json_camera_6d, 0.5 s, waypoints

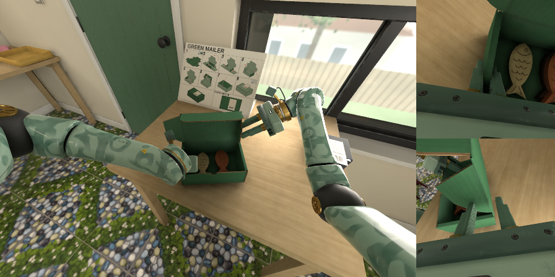R 122 -29 554, -83 40 37, -4 -72 69, 35. L -90 93 566, -2 16 99, 100 -4 3, 9. Base. Head 0 46. Camera 506, 0 -70 -72
{"right": {"position": [0.122, -0.029, 0.554], "rotation": [-0.550, -0.560, -0.620, -0.041, -0.723, 0.689], "gripper": 0.035}, "left": {"position": [-0.090, 0.093, 0.566], "rotation": [-0.040, -0.986, 0.161, 0.999, -0.035, 0.030], "gripper": 0.009}, "base": [0.000, 0.000, 0.000], "head": [0.001, 0.798]}

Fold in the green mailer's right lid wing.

{"right": {"position": [0.091, -0.033, 0.559], "rotation": [-0.541, -0.569, -0.619, -0.038, -0.719, 0.694], "gripper": 0.004}, "left": {"position": [-0.089, 0.094, 0.567], "rotation": [-0.032, -0.986, 0.165, 0.999, -0.027, 0.034], "gripper": 0.000}, "base": [0.000, 0.000, 0.000], "head": [0.000, 0.800]}
